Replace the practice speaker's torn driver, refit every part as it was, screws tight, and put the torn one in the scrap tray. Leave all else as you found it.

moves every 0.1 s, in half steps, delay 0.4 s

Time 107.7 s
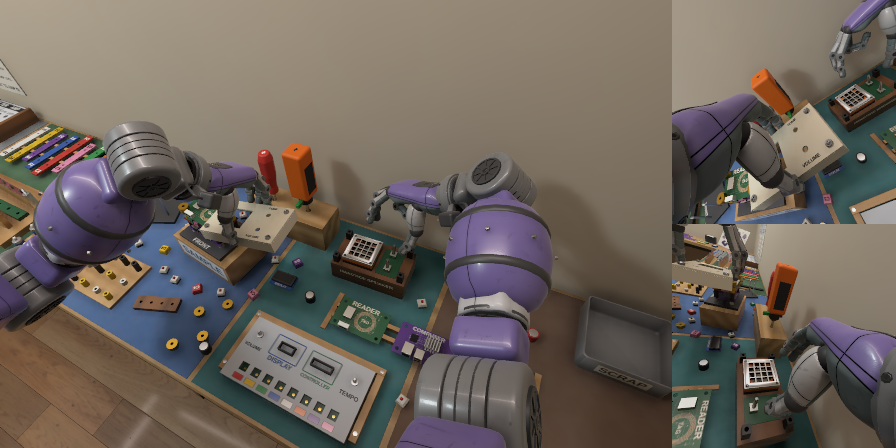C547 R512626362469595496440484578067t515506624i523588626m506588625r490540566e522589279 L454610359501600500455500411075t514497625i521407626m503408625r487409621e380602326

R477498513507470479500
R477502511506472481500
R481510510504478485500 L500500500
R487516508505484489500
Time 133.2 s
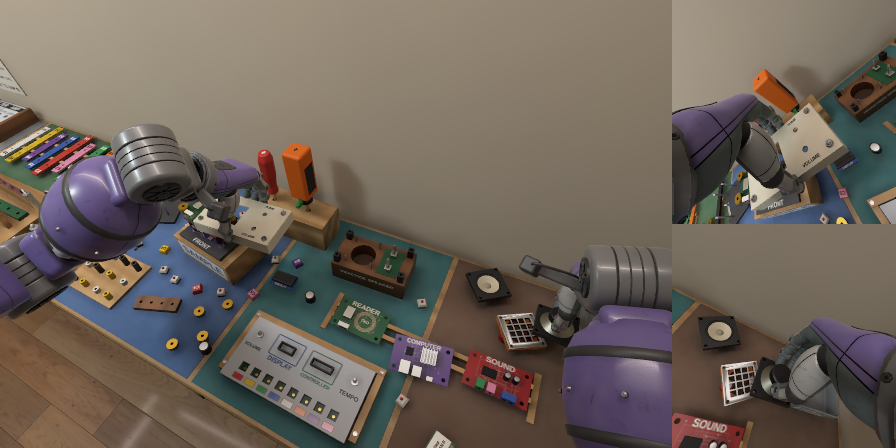C547 R579632319495600493564509576024t515528624i524566625m506567625r490543556e543599235 L453609359489599508453501412075t514497625i521407626m503408625r487409621e382600328

R555502487505508495500
R531512492504504498500
R516514496
R504508499500502498500
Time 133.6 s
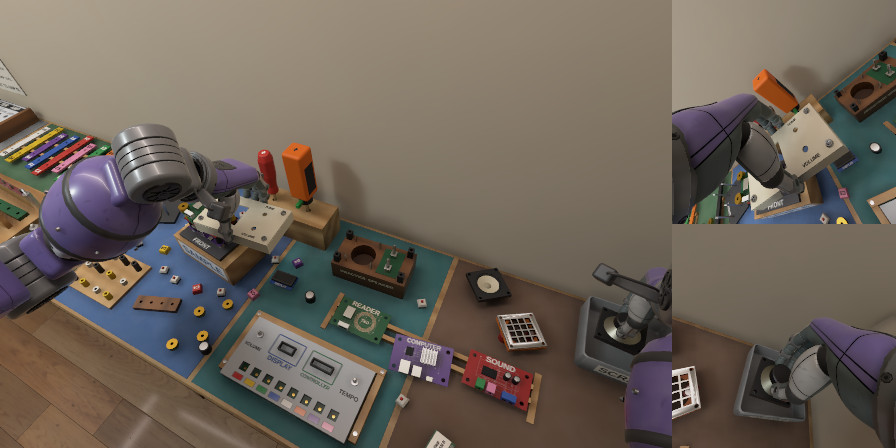C547 R599631315499600499572502569024t515528624i524566625m506567625r490543556e545595235 L453609359488599508453501412075t514497625i521407626m503408625r487409621e382599328

hold
hold
hold
hold
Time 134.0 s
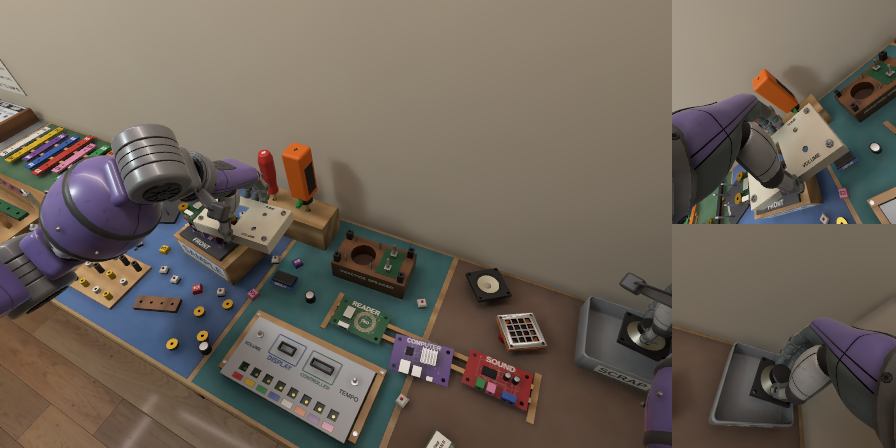C547 R604633314500600500574500568024t515528624i524566625m506567625r490543556e546595235 L453609359488599508453501412075t514497625i521407626m503408625r487409621e382600328

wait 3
R493514507
R486528514
R487534512
R493532507
R496532502
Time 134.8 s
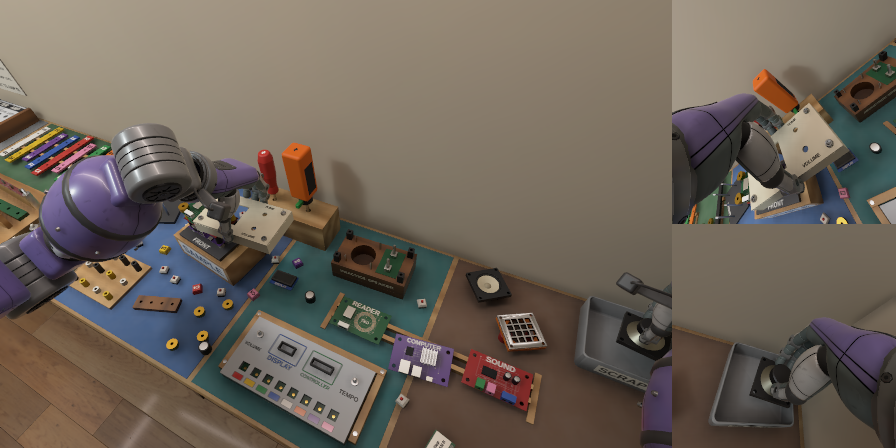C547 R604633314500600500574500568024t515528624i524566625m506567625r490543556e545595235 L453609359488599508453501412075t514497625i521407626m503408625r487409621e382599328

R498530500
R500530500
R500528500
R500516500
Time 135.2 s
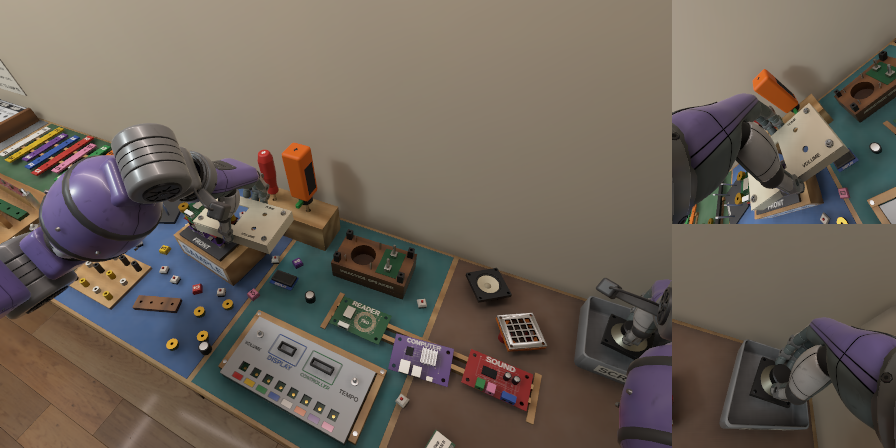C547 R601641316500600500574500568024t515528624i524566625m506567625r490543556e543598237 L453609359488599508453501412075t514497625i521407626m503408625r487409621e382599328

hold
hold
Rt502517495i498491497m500491497
Rt501506499i499497499m500497499
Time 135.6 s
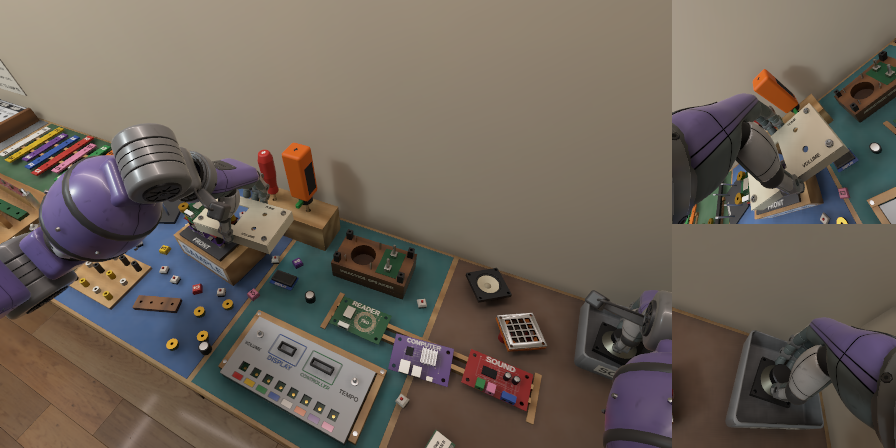C547 R601647316500600500574500568024t515528624i524566625m506567625r490543556e542599237 L453609359488599508453501412075t514497625i521407626m503408625r487409621e382599328

Rt500499500i500501500m500501500
Rt500499500i500502500
Rt500499500i500502500m500502500
Rt500498500i500502500m500502500
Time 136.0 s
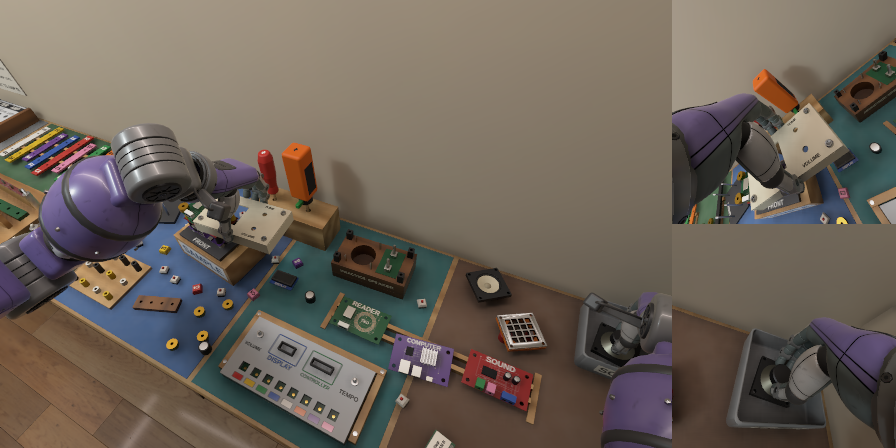C547 R601647316500600500574500568025t515527624i524566625m506567625r490543556e542599237 L453609359488599508453501412075t514497625i521407626m503408625r487409621e382599328

Rt500494500i500505500m500506500r500499502
Rt500489500i500511501m500511500r500499505
Ri500509500m500509500r500498507
Rt500494500i500506500r500498506
Rt500498500r500499505
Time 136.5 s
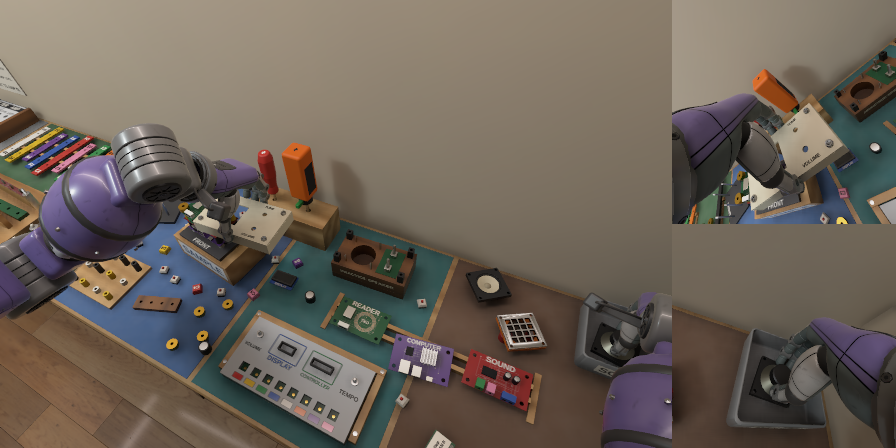C547 R601647316500600500574500568030t515524625i524569625m506570625r490543556e542599237 L453609359488599508453501412075t514497625i521407626m503408625r487409621e382600328

hold
Rr500500502
hold
Rr500500501
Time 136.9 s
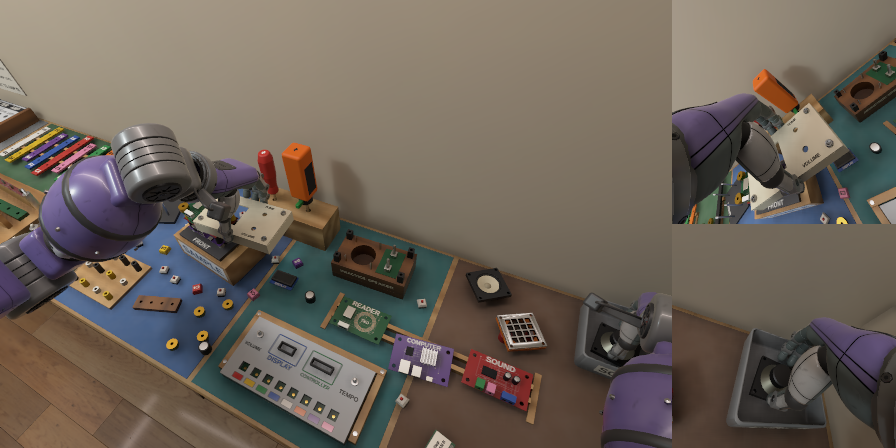C547 R601647316500600500574500568050t515514625i524579625m506579625r490540563e542599237 L453609359488599508453501412075t514497625i521407626m503408625r487409621e382599328

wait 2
R500482500t500495500i500506500m500505500
R500466500t500490500i500510500m500510500
R498460500500498500500t500491500
R490464503500494500500
R471476510498484498500
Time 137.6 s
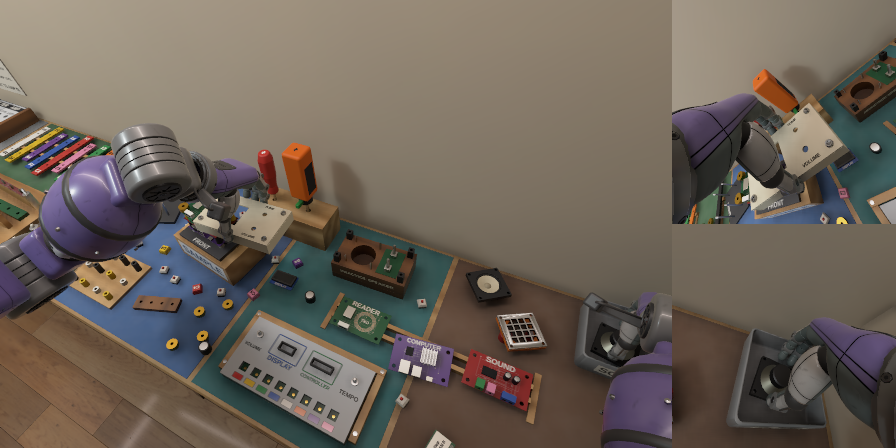C547 R601647316500600500574500568051t515514625i524579625m506580625r490540566e542599237 L453609359488599508453501412075t514497625i521407626m503408625r487409621e382600328

R452488516498476496500
R438494520498470496500
R430494523499466496500
R431494525499464496500
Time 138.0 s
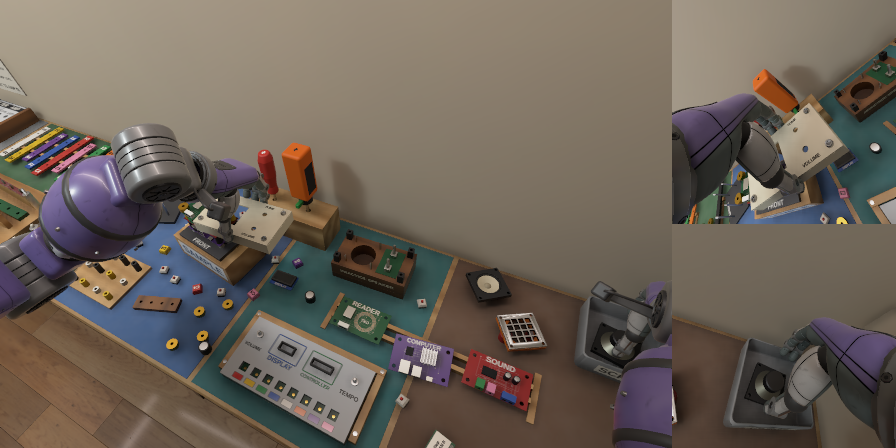C547 R599639317501600500571499570069t515505625i524589625m506589625r490540566e543598236 L453609359488599508453501412075t514497625i521407626m503408625r487409621e382599328

R433494527497464494500
R435494530497464494500
R436492534498464496500
R441492540498464496500
